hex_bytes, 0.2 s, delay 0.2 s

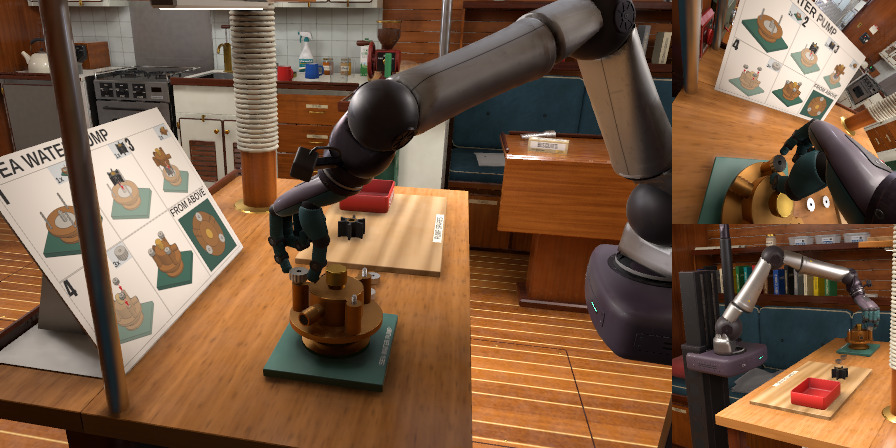R -46 316 666, 1 100 -1, -79 1 61, 17, tips 15 24 124, 16 70 126, 6 43 74, -10 40 66, -21 39 59. Base. Camera 432, 0 36 93, 100 -1 0

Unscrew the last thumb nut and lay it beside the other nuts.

7FC8008117FB7F0BBCF487EF8A480080176A800800800800800800800800800800800800800
